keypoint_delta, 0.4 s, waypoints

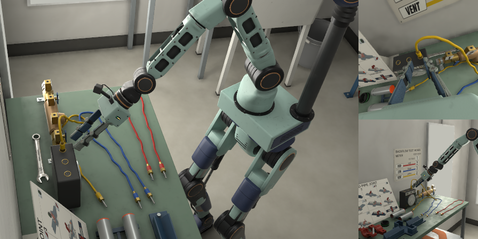R -149 1263 1107, -66 69 -31, -34 9 94, 34. Camera 2307, 9 71 70, 99 -13 0

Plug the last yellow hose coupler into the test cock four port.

R530512485518486470544527463
